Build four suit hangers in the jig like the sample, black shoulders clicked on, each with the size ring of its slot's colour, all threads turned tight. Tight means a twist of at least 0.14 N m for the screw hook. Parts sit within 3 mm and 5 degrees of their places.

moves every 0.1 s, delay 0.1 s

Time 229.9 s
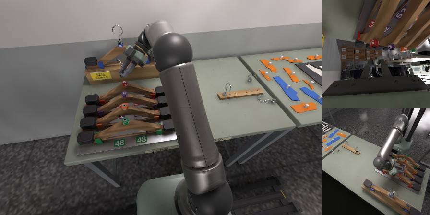C552 R453611380439555443568500427024e505551329

R500520500
R500513500e495504502
R500506500
R500506500
hold
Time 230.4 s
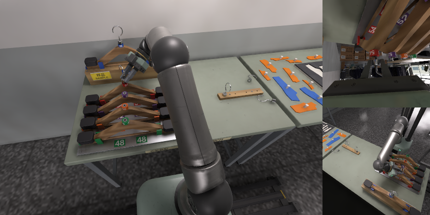C552 R453616380439554443569501427024e503553330

hold
R500498500
R500490500
R500479500
R500474500
R500477500
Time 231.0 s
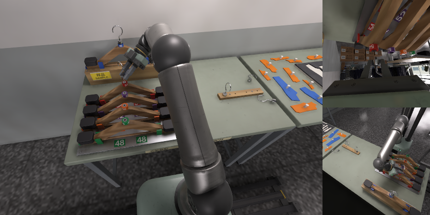C552 R453609380439556443568500427024e504551328

R500482500
R500490500
hold
hold
hold
R499511502
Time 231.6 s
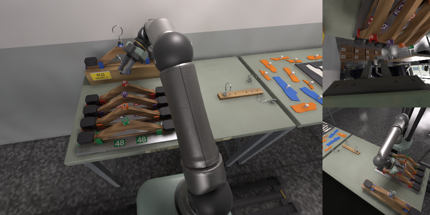C552 R453604380439555443569500427024e505549327

R498521504501501500500
R499526504
R500524501
R500521501
R500514500
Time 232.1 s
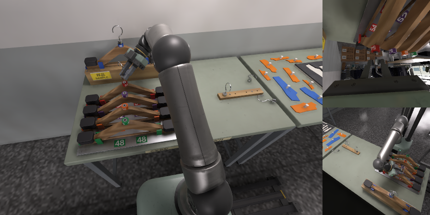C552 R452615381439556444568500427024e504553330

R501507500
hold
hold
R500499500
R500491500
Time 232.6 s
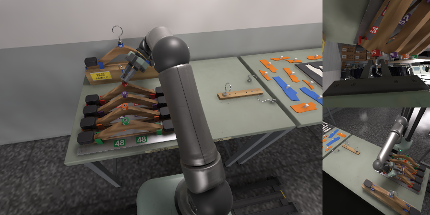C552 R452616381438555444568501427024e504553330

R500480500
R501474500
R501477500
R500482500
R500490500
